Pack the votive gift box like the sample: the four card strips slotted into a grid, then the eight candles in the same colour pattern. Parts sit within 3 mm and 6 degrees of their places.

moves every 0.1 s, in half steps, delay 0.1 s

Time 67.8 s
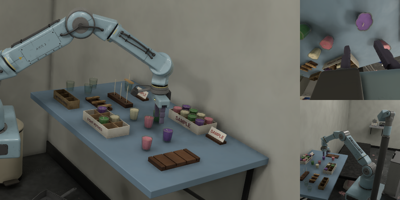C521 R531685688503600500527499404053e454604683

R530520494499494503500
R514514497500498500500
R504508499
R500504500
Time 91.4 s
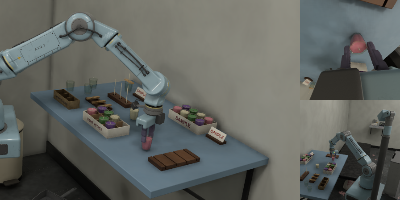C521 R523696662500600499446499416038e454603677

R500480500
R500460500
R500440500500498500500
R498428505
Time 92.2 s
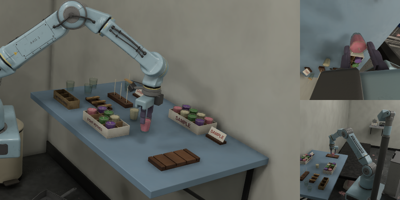C521 R518679668501600499453500412038e445593680

R436498578500472500500
R438500577501472502500
R444502569501476502500
R451502560500478500500
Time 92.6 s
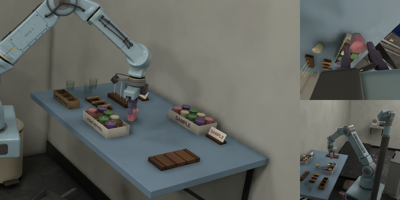C521 R505678684501600500472500404038e435584686

R466510542500484500500
R482518521
R494518508500498500500
R497510503
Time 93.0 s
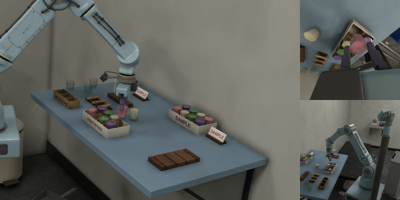C521 R497680693500600500483500401038e431581689

R500504500
hold
hold
hold
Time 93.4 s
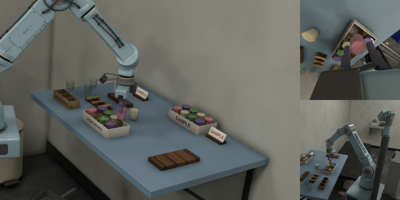C521 R496682694501600500483500401038e431581689

R502518499
R502538499
R502550499
R500548500
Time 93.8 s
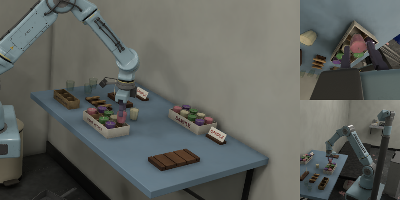C521 R497687693501600500483500401038e433583690

R497540499
R500524500
R500512500
R500506500500500500510
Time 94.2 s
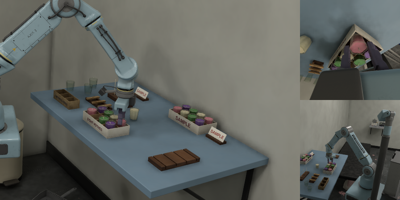C521 R497694693501600500483500401038e437587690

R500502500500500500509
R500500500
hold
hold
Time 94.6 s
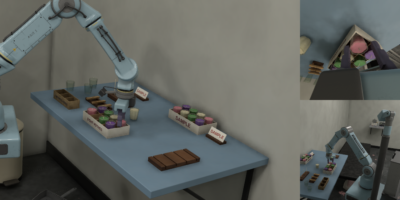C521 R497695693501600500483500401047e438587691

hold
R501482502
R503464508500498500500
R507458527500492500500
R515462550500486500503
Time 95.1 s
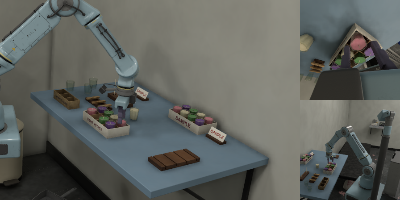C521 R497691694501600500484500401047e436585690

R523476570500480500500
R527490588500474500503
R529498594500472500500
R529498594500472500500
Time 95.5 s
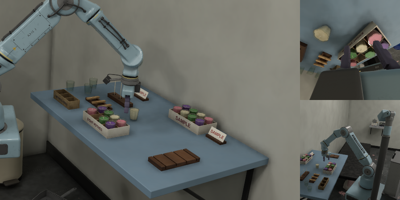C521 R501685708501600500498500400051e436587696

R525498584500476500500
R521502571500480500500
R513512544500488500500
R507520525500492500500
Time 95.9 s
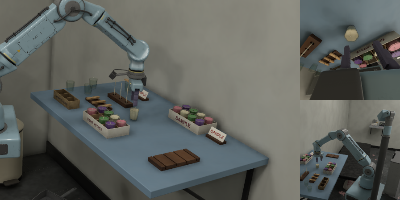C521 R506685727501600499517499401051e439593704

R503518509
R501510502
hold
R499502498
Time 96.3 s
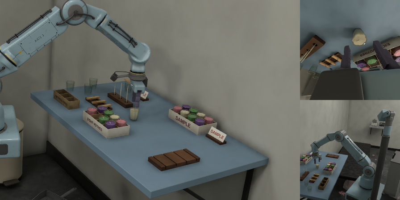C521 R507688730501600499520499402051e441596706

hold
hold
hold
R500514500
R499526498
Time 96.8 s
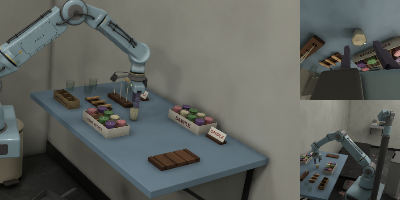C521 R507688730501600499520499402051e441596706

R499530498
R501524496502502499494
R502518493
R501512491500500500500
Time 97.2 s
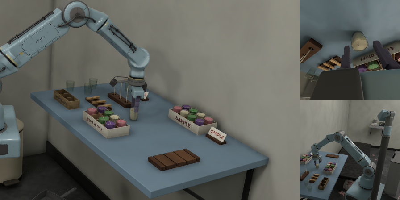C521 R507694730501600500520500402051e443598706

R501506496
hold
hold
R500500500500500500460
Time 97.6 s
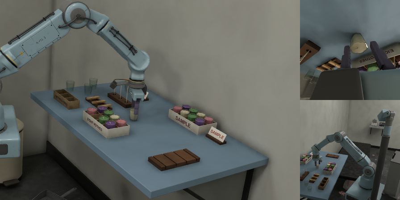C521 R507696728501600500520500402045e444599706

R500500500500500500460
R500500500500500500460
R500500500500500500461
hold
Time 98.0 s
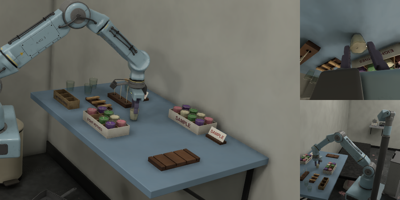C521 R507696728501600500520500402038e444599706

hold
R500496500
R500478500
R500452500
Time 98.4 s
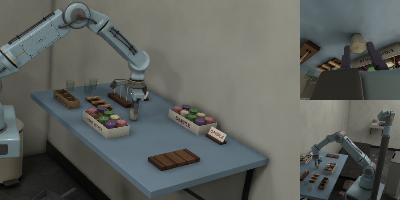C521 R507695728501600500520500402038e444599706

R497430497
R487422494500504500500
R457438475500512500500
R426468454500522500500
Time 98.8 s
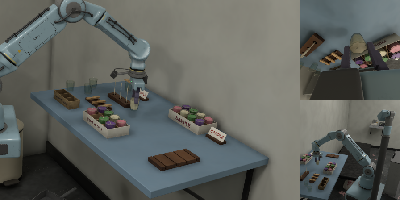C521 R506682728501600500518500402038e438592704

R410486443500528500500
R405496440501530502500
R405500442499528503500
R413502446498526501500
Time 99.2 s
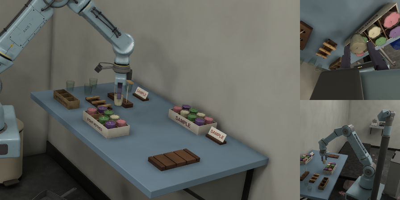C521 R489678716501600500499500400038e425579698

R435510459500520500500
R458516472500514500500
R483516487
R492512496
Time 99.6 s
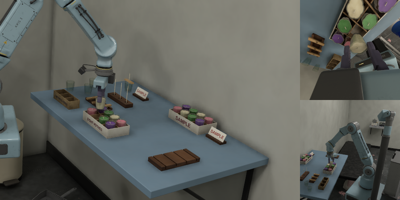C521 R474680707501600500484500401038e416573693

R498508501
R500504500
hold
hold
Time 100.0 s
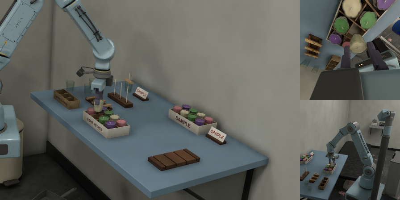C521 R473682706501600500483500401038e416573694

hold
R501518502500498500500
R501538502
R500550500500498500500
R500548500
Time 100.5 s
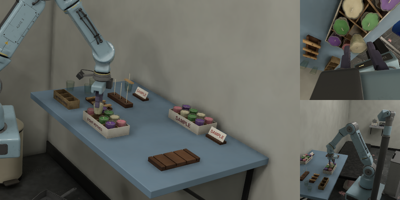C521 R473686707501600500484500401038e419575695

R500538500
R500524500
R500510500
R500506500500500500510
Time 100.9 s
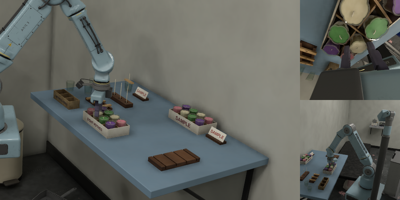C521 R474694707501600500485500401038e424578696

R500502500500500500509
hold
hold
hold
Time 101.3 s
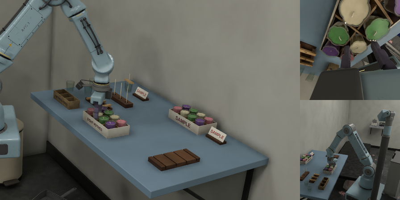C521 R473695707501600500485500401047e425579696

hold
R501482502
R499462504500500500503
R494440506
R489424510500500500511
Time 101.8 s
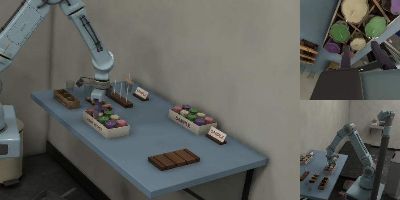C521 R473691707501600500485500401047e422577696

R473422524
R454426539501500502511
R448436544
R452446538499500503507
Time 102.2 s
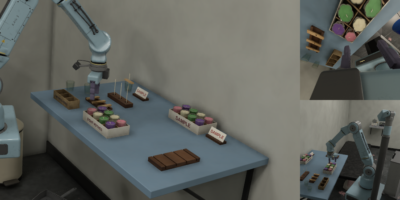C521 R467674712501600500485500401065e409569693

R463458532
R474472522
R485486512
R492492507
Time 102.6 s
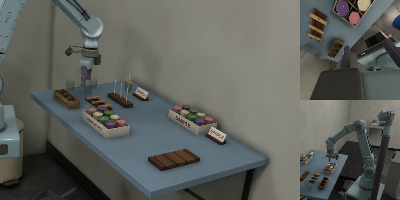C521 R459665719500600500485500401072e399566692

hold
hold
R500500500
hold
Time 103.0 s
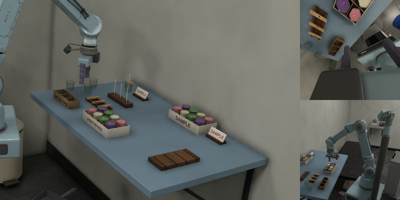C521 R458664720500600500485500401072e398565691

hold
hold
hold
hold
